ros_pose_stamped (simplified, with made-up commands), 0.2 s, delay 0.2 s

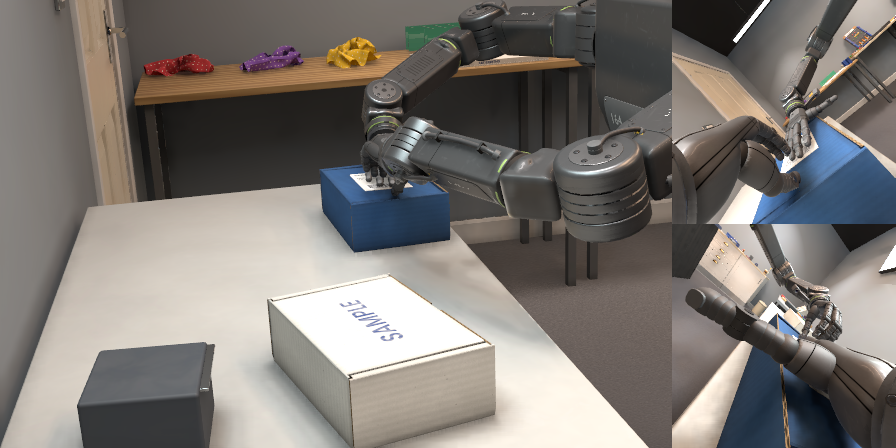R 431 -221 832, 8 35 -93, 19 92 36, 81, tips 103 1 27, 23 125 76, 3 130 83, -16 122 82, -32 104 71. L 464 -109 895, 1 -59 -81, -1 81 -59, 24, tips 13 -22 104, 17 -59 106, 4 -59 106, -10 -59 103, -23 -61 92. Base. Camera 804 1287 1270, -17 -94 -29, -98 20 -7
right_pose: {position: {x: 0.4310, y: -0.2205, z: 0.8317}, orientation: {x: 0.099, y: 0.978, z: 0.180, w: 0.021}}
right_gripper: {position: 0.0806}
right_thumb: {thumb_x: 0.1025, thumb_y: 0.0009, thumb_z: 0.0265}
right_index: {index_x: 0.0226, index_y: 0.1246, index_z: 0.0763}
right_middle: {middle_x: 0.0033, middle_y: 0.1303, middle_z: 0.0833}
right_ring: {ring_x: -0.0157, ring_y: 0.1222, ring_z: 0.0815}
right_little: {little_x: -0.0324, little_y: 0.1039, little_z: 0.0709}
left_pose: {position: {x: 0.4643, y: -0.1092, z: 0.8949}, orientation: {x: -0.009, y: 0.950, z: -0.311, w: 0.003}}
left_gripper: {position: 0.0244}
left_thumb: {thumb_x: 0.0129, thumb_y: -0.0220, thumb_z: 0.1040}
left_index: {index_x: 0.0172, index_y: -0.0592, index_z: 0.1058}
left_middle: {middle_x: 0.0038, middle_y: -0.0588, middle_z: 0.1056}
left_ring: {ring_x: -0.0102, ring_y: -0.0590, ring_z: 0.1025}
left_little: {little_x: -0.0231, little_y: -0.0612, little_z: 0.0922}
base: {forward: 0.0000, left: 0.0000, turn_left: 0.000}

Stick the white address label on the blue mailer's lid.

right_pose: {position: {x: 0.4226, y: -0.2742, z: 0.8291}, orientation: {x: 0.096, y: 0.980, z: 0.175, w: 0.017}}
right_thumb: {thumb_x: 0.1020, thumb_y: 0.0005, thumb_z: 0.0269}
right_index: {index_x: 0.0226, index_y: 0.1212, index_z: 0.0807}
right_middle: {middle_x: 0.0047, middle_y: 0.1233, middle_z: 0.0925}
right_ring: {ring_x: -0.0119, ring_y: 0.1202, ring_z: 0.0833}
right_little: {little_x: -0.0322, little_y: 0.1042, little_z: 0.0706}
left_pose: {position: {x: 0.4640, y: -0.1097, z: 0.8911}, orientation: {x: -0.009, y: 0.951, z: -0.310, w: 0.003}}
left_gripper: {position: 0.0384}
left_thumb: {thumb_x: 0.0127, thumb_y: -0.0074, thumb_z: 0.1060}
left_middle: {middle_x: 0.0039, middle_y: -0.0586, middle_z: 0.1055}
left_ring: {ring_x: -0.0102, ring_y: -0.0591, ring_z: 0.1026}
left_little: {little_x: -0.0232, little_y: -0.0607, little_z: 0.0922}
base: {forward: 0.0000, left: 0.0001, turn_left: 0.000}
